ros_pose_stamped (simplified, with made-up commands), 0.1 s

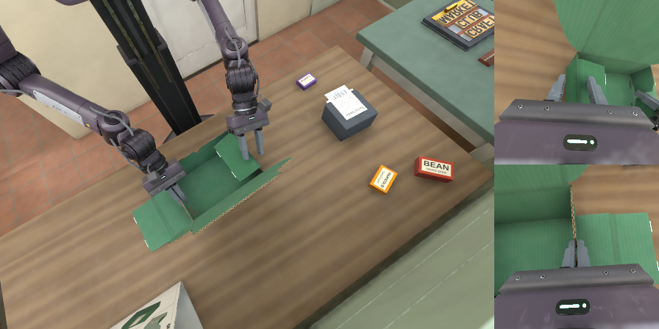R 474 -148 35, 59 3 -81, 4 -100 0, 3. L 485 101 86, 61 -28 -75, -3 -95 32, 40. Base. Camera 786 -39 732, -39 15 -91, 54 84 -9
right_pose: {position: {x: 0.4736, y: -0.1476, z: 0.0348}, orientation: {x: -0.950, y: -0.021, z: -0.312, w: 0.007}}
right_gripper: {position: 0.0029}
left_pose: {position: {x: 0.4850, y: 0.1006, z: 0.0859}, orientation: {x: 0.934, y: 0.036, z: 0.318, w: 0.160}}
left_gripper: {position: 0.0402}
base: {forward: 0.0000, left: 0.0000, turn_left: 0.000}

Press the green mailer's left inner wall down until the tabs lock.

right_pose: {position: {x: 0.4731, y: -0.1475, z: 0.0206}, orientation: {x: -0.968, y: -0.022, z: -0.249, w: 0.004}}
right_gripper: {position: 0.0037}
left_pose: {position: {x: 0.4833, y: 0.1020, z: 0.0787}, orientation: {x: 0.938, y: 0.033, z: 0.310, w: 0.152}}
left_gripper: {position: 0.0397}
base: {forward: 0.0001, left: -0.0001, turn_left: 0.000}
